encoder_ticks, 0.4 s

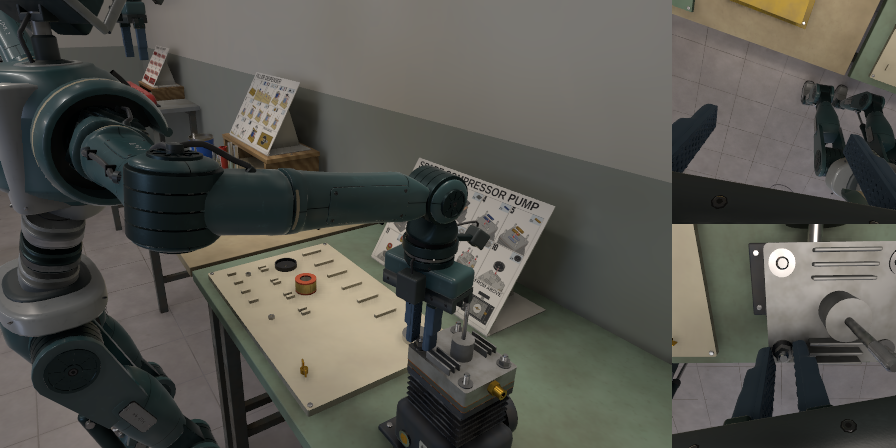R joints 62 97 -71 89 -86 82 165, 328 -598 197, 0 0 -100, 12 -99 0, 17. L joints 20 136 2 104 140 -100 12, 282 396 512, 0 0 -100, 0 -100 0, 110. Torso joints 431. Base. Camera -95 -960 605, 55 73 -40, 80 -60 0
2758,3151,1242,3060,1065,2980,3930,17,2271,3598,2075,3237,3636,907,2184,110,431,0,0,2048

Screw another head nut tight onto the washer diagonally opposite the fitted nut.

2760,3152,1258,3061,1064,2998,3771,17,2271,3598,2075,3237,3636,907,2184,110,431,0,0,2048
